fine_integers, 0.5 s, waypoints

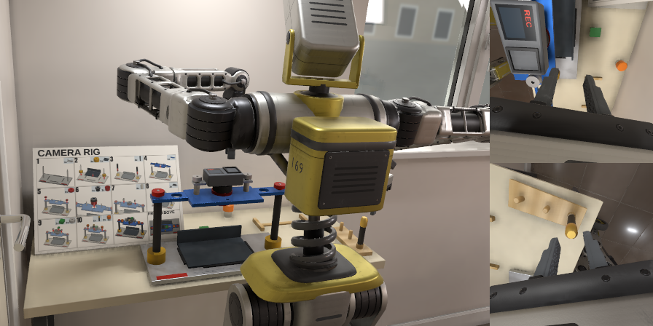R 282 -359 148, 0 0 -100, -87 -50 0, 36. L 408 48 299, 0 0 -100, 98 -20 0, 39. Base. Camera -772 477 668, 88 -36 -30, -35 -93 8
28236,-35923,14764,-27187,15717,11,3590,40752,4806,29850,-24288,-19912,84,3892,0,0,0

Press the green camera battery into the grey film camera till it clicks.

28230,-35932,14758,-27188,15719,17,3590,46741,7357,20576,-23365,-21008,0,4587,-1,1,1
